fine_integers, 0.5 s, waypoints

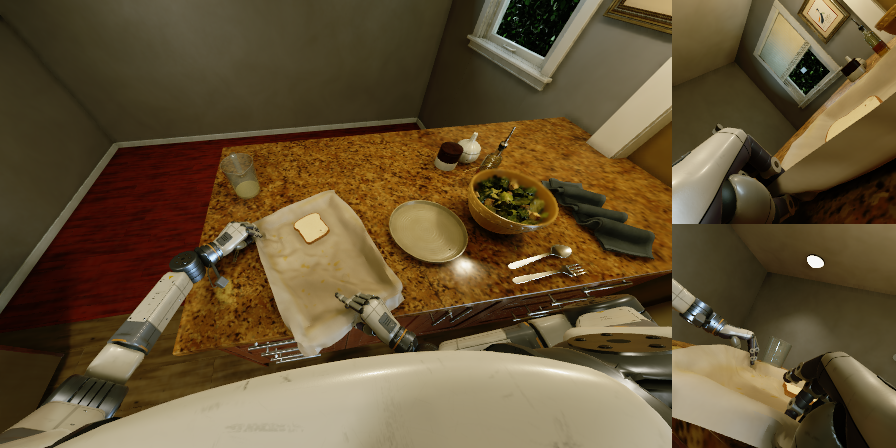R 296 -72 956, 49 58 -65, 63 27 72, 49, tips 15 14 124, 21 102 125, 4 53 126, -13 55 121, -28 53 110. L 595 189 951, 50 -46 -74, -46 58 -67, 0, tips 14 -41 124, 22 -50 125, 5 -49 127, -12 -47 122, -27 -49 110. Base. Head -9 53. Camera 123 -12 1596, 59 -9 -80, -16 -99 0
29551,-7180,95645,13179,23747,12312,4887,1531,1401,12432,2056,10231,12533,439,5343,12600,-1278,5514,12144,-2774,5291,10953,59494,18865,95142,-9246,24896,-9225,0,1404,-4128,12423,2224,-4974,12550,525,-4938,12675,-1231,-4746,12189,-2715,-4889,10963,0,0,0,-1587,9261

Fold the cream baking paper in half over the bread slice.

29427,-7254,95501,13266,23803,12297,2475,1590,3518,12070,2054,9386,12747,433,4611,12287,-1286,7137,12177,-2730,7332,10926,59471,18869,95151,-9243,24899,-9222,0,1793,-6294,11458,2000,-3697,12034,469,-4095,12263,-1230,-4812,12183,-2706,-4886,10963,-2,0,2,-1608,9261
